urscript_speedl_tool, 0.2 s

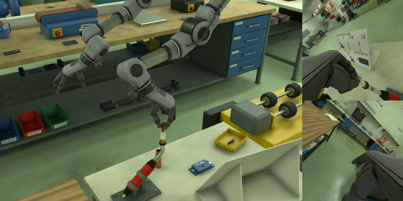R -341 672 1287, -15 99 0, -93 -15 -33, 96, tips 15 -12 123, 26 105 124, 5 106 125, -16 106 122, -40 102 103. L 45 650 985, 0 100 0, -99 0 11, 3, tips 15 -35 124, 21 -55 126, 5 -52 125, -11 -40 66, -27 -38 59. Camera 1685, 0 49 87, 100 0 0

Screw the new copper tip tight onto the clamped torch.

speedl(in_tool([0.000, 0.000, 0.000, 0.00, 0.00, 0.00]), a=5) # right
rq_move(0) # right
set_thumb([0.000, 0.000, 0.000]) # right
set_index([0.000, 0.000, 0.000]) # right
set_middle([0.000, 0.000, 0.000]) # right
set_ring([0.000, 0.000, 0.000]) # right
set_little([0.000, 0.000, 0.000]) # right
speedl(in_tool([-0.001, 0.003, 0.001, 0.00, 0.00, 0.17]), a=5) # left
rq_move(255) # left
set_thumb([0.011, -0.070, -0.037]) # left
set_index([0.000, 0.041, -0.019]) # left
set_middle([0.000, 0.038, -0.021]) # left
set_ring([0.000, 0.000, -0.010]) # left
set_little([0.000, 0.000, -0.012]) # left
